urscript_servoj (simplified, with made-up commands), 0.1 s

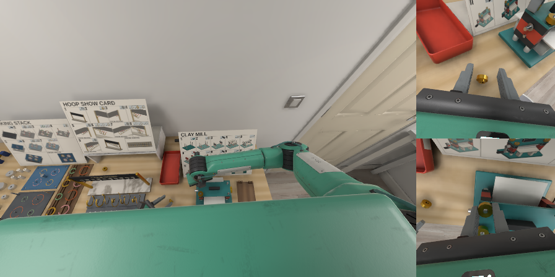R joints 48 17 -94 108 -133 88 79, 352 21 122, 0 0 -100, 26 -97 0, 24. L joints 7 63 -85 115 107 30 110, 289 201 70, 62 -58 -53, -68 -74 2, 44. Torso joints 908. Base. Camera 126 -2 839, 58 -4 -82, -6 -100 0
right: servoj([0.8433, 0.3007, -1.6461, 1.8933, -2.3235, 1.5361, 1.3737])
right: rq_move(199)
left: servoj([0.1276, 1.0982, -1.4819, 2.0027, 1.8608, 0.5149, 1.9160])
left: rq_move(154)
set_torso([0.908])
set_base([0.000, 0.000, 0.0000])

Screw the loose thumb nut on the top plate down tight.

right: servoj([0.7457, 0.3026, -1.5408, 1.8913, -2.3887, 1.6077, 1.7694])
right: rq_move(255)
left: servoj([0.1279, 1.0973, -1.4820, 2.0019, 1.8616, 0.5148, 1.9154])
set_base([0.000, 0.000, -0.0003])
